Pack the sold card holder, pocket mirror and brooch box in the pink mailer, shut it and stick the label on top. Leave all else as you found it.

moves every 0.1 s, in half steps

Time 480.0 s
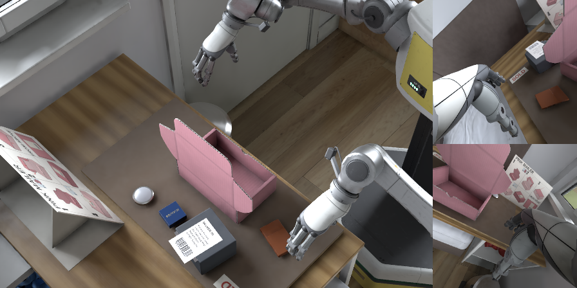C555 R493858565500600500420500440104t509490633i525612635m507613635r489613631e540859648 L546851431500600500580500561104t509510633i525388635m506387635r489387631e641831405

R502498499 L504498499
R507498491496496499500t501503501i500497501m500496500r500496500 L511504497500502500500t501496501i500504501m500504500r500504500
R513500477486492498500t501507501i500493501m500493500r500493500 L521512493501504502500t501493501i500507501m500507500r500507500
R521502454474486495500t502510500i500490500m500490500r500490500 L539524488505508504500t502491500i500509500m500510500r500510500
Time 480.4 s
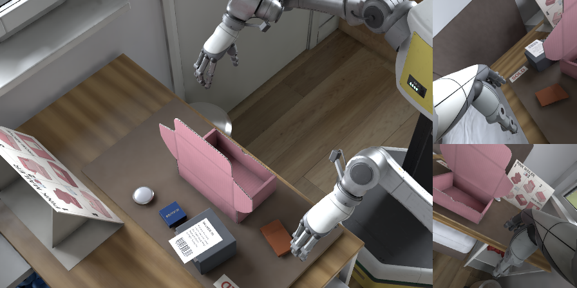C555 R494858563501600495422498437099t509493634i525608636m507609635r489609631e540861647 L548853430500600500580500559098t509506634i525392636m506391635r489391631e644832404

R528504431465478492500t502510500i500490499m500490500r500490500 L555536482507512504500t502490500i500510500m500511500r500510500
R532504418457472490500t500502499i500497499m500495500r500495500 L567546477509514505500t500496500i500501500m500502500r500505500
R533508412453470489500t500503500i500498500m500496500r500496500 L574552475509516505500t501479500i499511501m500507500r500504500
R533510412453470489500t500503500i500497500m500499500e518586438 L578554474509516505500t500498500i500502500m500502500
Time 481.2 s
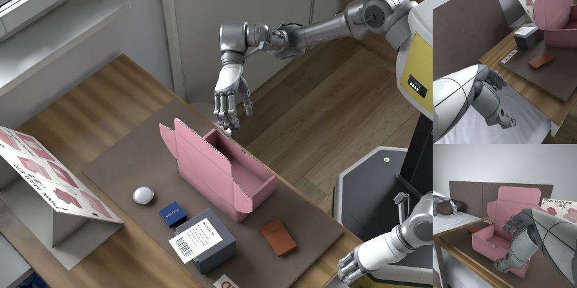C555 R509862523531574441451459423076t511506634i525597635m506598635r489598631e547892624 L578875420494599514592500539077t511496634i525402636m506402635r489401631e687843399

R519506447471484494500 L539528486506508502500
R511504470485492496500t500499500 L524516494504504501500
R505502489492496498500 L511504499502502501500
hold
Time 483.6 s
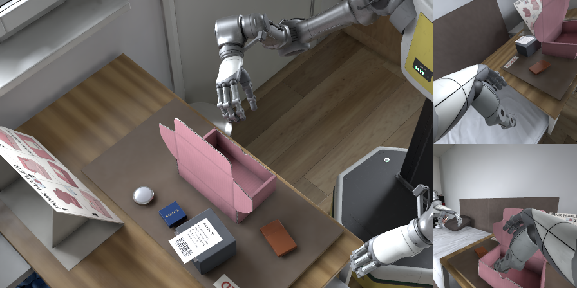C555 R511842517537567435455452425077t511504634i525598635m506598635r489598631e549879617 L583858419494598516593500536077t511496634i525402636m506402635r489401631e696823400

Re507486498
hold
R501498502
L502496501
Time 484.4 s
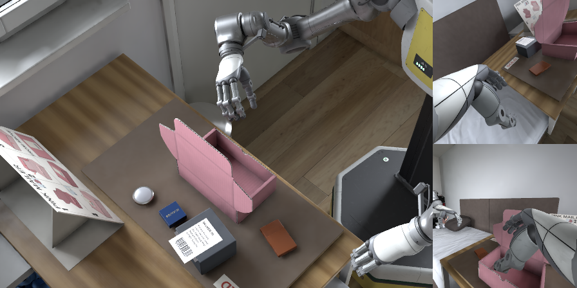C555 R511841517537567435455452425077t511504634i525598635m506598635r489598631e549877617 L582857419493598516593500536077t511496634i525402636m506402635r489401631e695822401

B510470508
B514460510
B517452512
B519445515
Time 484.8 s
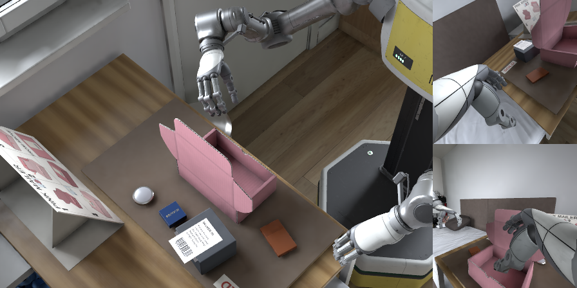C555 R497841522539567436457452424077t511504634i525598635m506598635r489598631e532877624 L571857427493598516592500539077t511496634i525402636m506402635r489401631e685822412

B521441516
B522439516
B522438516
B521440516
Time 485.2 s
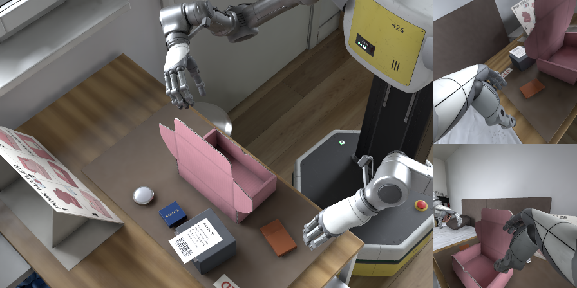C555 R475841529542567438461452422077t511504634i525598635m506598635r489598631e506877632 L554857438492598516590500543077t511496634i525402636m506402635r489401631e669822428

B520443515
B518449513
B515456512
B512465509
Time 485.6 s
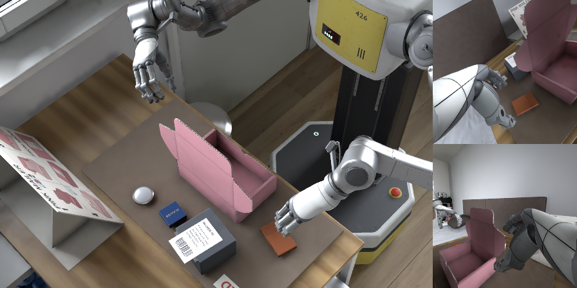C555 R457842535544566440464452420077t511504634i525598635m506598635r489598631e482877639 L540857446492598515589500547077t511496634i525402636m506402635r489401631e654822442

B509475506
R507496498 B505486504
hold
hold
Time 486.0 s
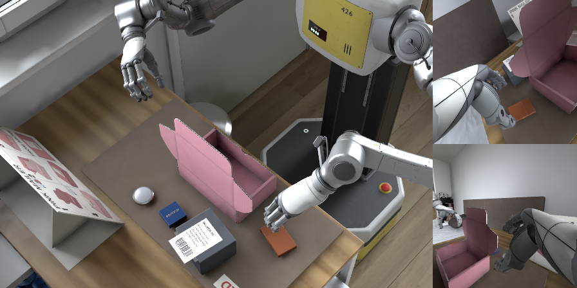C555 R450842536545566441465452420077t511504634i525598635m506598635r489598631e475877640 L534857449492598515588500548077t511496634i525402636m506402635r489401631e649822446

hold
hold
hold
R497506489503496503500 L497506503
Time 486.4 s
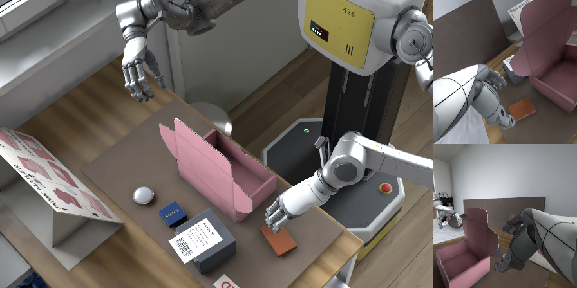C555 R450841536545567441465452420077t511504634i525598635m506598635r489598631e475877640 L534857449492598515588500548077t511496634i525402636m506402635r489401631e649822446

R494514469506494508500 L497514503
R489526445513488514500 L497520503
R484540425517484519500 L495522503
R480550411521480523500 L489530503
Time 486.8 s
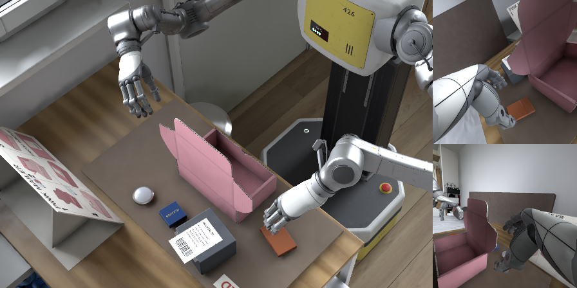C555 R448848525544575451477457413077t511504634i525598635m506598635r489598631e468872632 L533861450492598515588500548077t511496634i525402636m506402635r489401631e648825446

R479558405524478524500 L484538506
R480560403528478527500 L486540506
R482560401528476527500e468448387 L488540507
R485556398531472530500 L492542506
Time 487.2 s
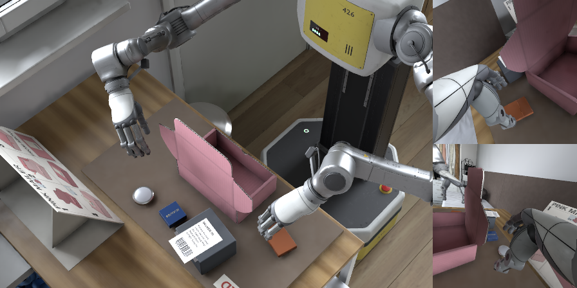C555 R442862505536590475500473404077t511504634i525598635m506598635r489598631e459862611 L530870450492598515588500548077t511496634i525402636m506402635r489401631e645832447

R488554397532470532500 L495542505
R488556409529474529500 L497536503
R493560431522480525500 L499526504
R496552462512488516500 L499518504
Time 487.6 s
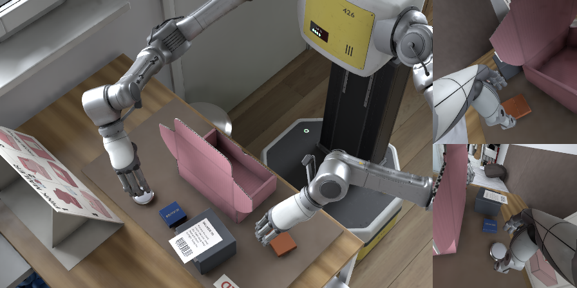C555 R439876486521598502523497403077t511504634i525598635m506598635r489598631e458848586 L528878451492598516588500548077t511496634i525402636m506402635r489401631e644837448

R500538485506496510500 L499514504
R501520498 L501508504
R499506502499500502500 L501502504
hold
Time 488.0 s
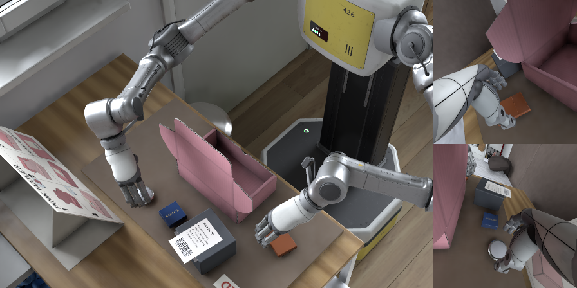C555 R439881484517598505525500403077t511504634i525598635m506598635r489598631e459848582 L528881451491598515588500548077t511496634i525402636m506402635r489401631e644839449

R501498502
R501500502 L499500502
R501510502 L501510502
R503524503t500502500i500498500m500498500r500498500 L503524503t500499500i500501500m500502500r500502500
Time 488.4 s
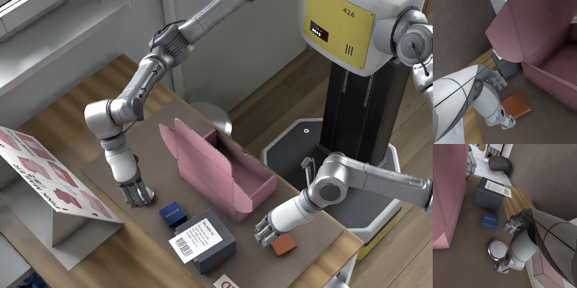C555 R439882484517598505525500403077t511504634i525598635m506598635r489598631e459848582 L528882451491598515588500548077t511496634i525402636m506402635r489401631e644840449

R505534504t500503500m500499500r500496500 L501534502i499500500m500501500r500504500
R506538502498500501500t501514500i500492500m500496500 L501538502498500499500t500490500i499505500m500503500
R504532501t500502500i500498500m500497500 L502534501t500499500i500501500m500501500r500501500
R501524502t500508500i500495500m500496500 L501524502t500499500i500501500m500501500r500501500
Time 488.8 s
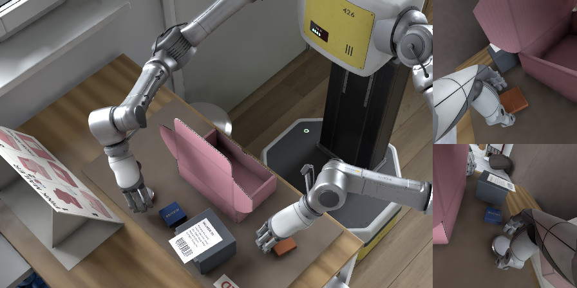C555 R440890484516599504525500403064t512513634i525592635m506594635r489595631e461852583 L529890451492599515588500548069t512490634i524405636m506405635r489405631e644844451

R501512502t499495500i500502500m500499500 L501514502i500501500m500501500
R501504502m500501500 L501504502
Rt499495500
hold
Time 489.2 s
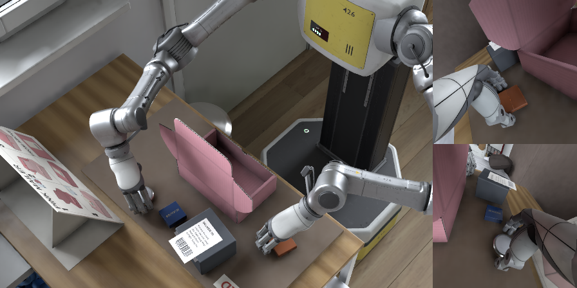C555 R440891484516599503525499403068t512509634i525594635m506594635r489595631e462853583 L529891451491599514588501548071t512492634i524406635m506405635r489405631e645845452

Rt500501500i500498500m500499501r500498500 Li500501500m500502501r500502500
R501500502t501505500i500494500m500495501r500495500 L501500502t501496500i500505500m500505500r500505500
R501498502t501508500i500491500m500492501r500492500 L501498502t501493500i500508500m500509500r500508500
Rt502510500i500490500m500489500r500490500 Lt502490500i500510500m500512500r500510500
R501498504t500499500i500495500m500489500r500495500 Lt502490500i500505500m500511500r500505500
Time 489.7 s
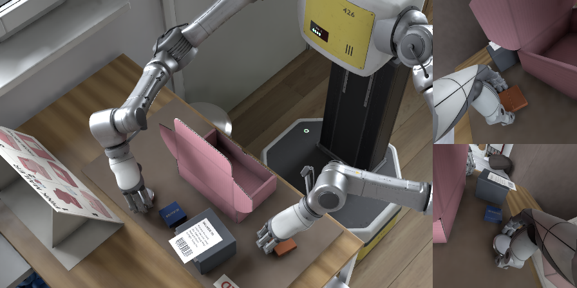C555 R440891483516599503526499403055t513515634i525585635m507589636r489586631e462853583 L529891451491599514588501548057t513486634i524414636m507412635r489414631e645845452

Ri500499500m500495500r500495500 Lt500502500i501500500m500505500r500505500
Rt500504500i500498500m500500499r500496500 Lt500501500i500501500m499500500r500501500
Rt501513499i500495499m500499499 Lt500493499i500505499m500501499
R501496504t501519498i499491499m500496499 L501498502t501485498i499508499m500504499r500502500
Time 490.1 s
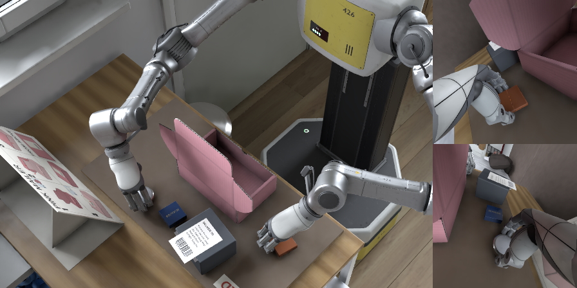C555 R440891484516599504525499403054t513514634i525583635m507586635r489581631e462853583 L529891451492599515588500548057t512487634i525415636m506414635r489416631e645845451

R501482504t501517497m500495499 L501490502t501482498i499510499m500505499
R502462507502502499500t501517497i499488498m500492498r500498500 L499480502t501483498r500503499
R505432512504504499500t501517497 L499474504t501482498i499511499m500506500r500504499
R507410521506506500500t501516498m500492499r500498500 L500472506t501482497m500506499
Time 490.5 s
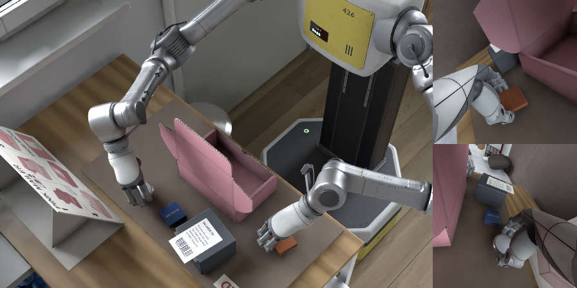C555 R440884485517598505524501403051t513517634i525583635m507586635r489579631e460850584 L529888451492599515588500548053t513485634i525416636m506415635r489416631e644843451

R508394531508510500500t501517497 L504462509502502499500t501482497r500503500
R509386540511514499500t501517497 L503452511t501482498
R511386549513518498500t501518498 L501450517502504499500t501482497
R516390554513522498500t501518498 L502454523502506499500t501482497
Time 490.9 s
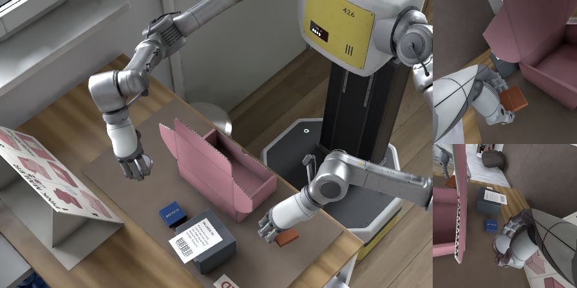C555 R442861493517598511514508401051t513516634i525582635m507585635r489578631e454843588 L529879453493598516589499547053t513485634i524416636m507416635r489416631e644838449

R523392558511524499500t501518498 L498456535505506497500t501482497m500505499
R532398563510524503500t501518497 L496460543505508495500t501482498
R549414570507526504500t501518497e474464549 L490464549504508495500t500482498i500510498e471480485
R567436571503528505500t501518497e468460574 L482470549501506496500t500482498
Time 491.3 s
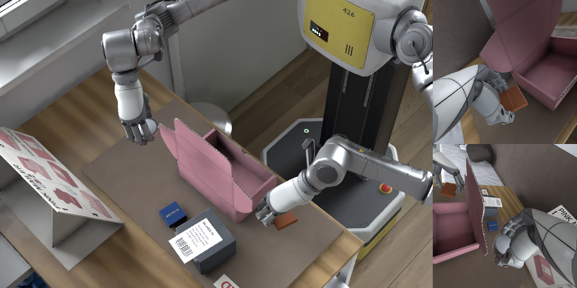C555 R449840506517598513494514401051t513516634i525582635m507585635r489578631e449836597 L528871462496598520591495542053t513485634i525416636m507416635r489416631e641833446

R588474571498526508500t501518497e478478579 L473474552501504496500t500482497
R601508560493522509500t500518497e495514561 L466480553500504494500t500481498
R605538534490524506500t500518497 L464484548497502495500t500481498
R600560508489526503500t500518497 L465486542t500481498
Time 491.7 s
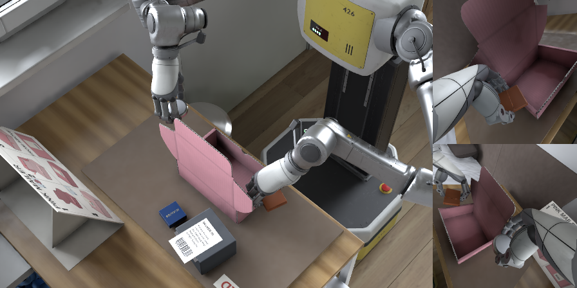C555 R466838517512599506477509403051t513516634i525582635m507585635r489578631e447837610 L523867471500598519592492540053t513485634i525417635m507416635r489416631e628834444

R588574477490528499500t500518497 L467486536498498501500t500481497
R571578454490528497500t500518497 L469488535498496501500t500481497
R557580447491524495500t500518497 L473490528498496501500t500482497i499510499
R542576454491520495500t500518497 L479492521499496504500t500482497
